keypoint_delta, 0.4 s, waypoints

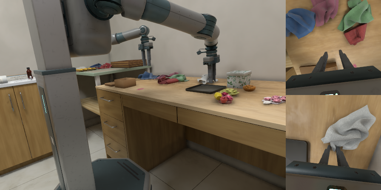R 453 214 1147, 5 100 4, 77 -7 63, 26. L 26 81 1394, 0 100 0, 63 0 -78, 49. Base. Camera 962, -2 23 97, 100 9 0

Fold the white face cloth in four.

R503502502516501512497500497 L501500500499500500498500500 B500500500
